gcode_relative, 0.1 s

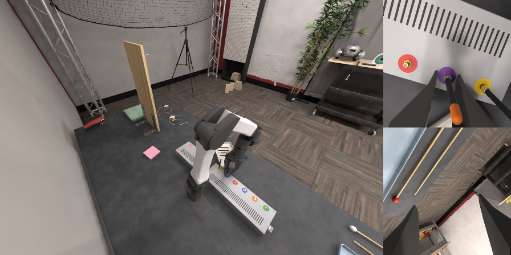R 363 -298 176, 74 4 -67, 37 81 46, 75. L 238 265 63, -30 -7 -95, -26 97 1, 24. Camera -112 70 656, 44 63 -64, 82 -57 0

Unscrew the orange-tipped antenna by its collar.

T2 G91 G1 X-0.5 Y0.0 Z0.1 A-0.2 B-0.1 C-1.8 S23.9
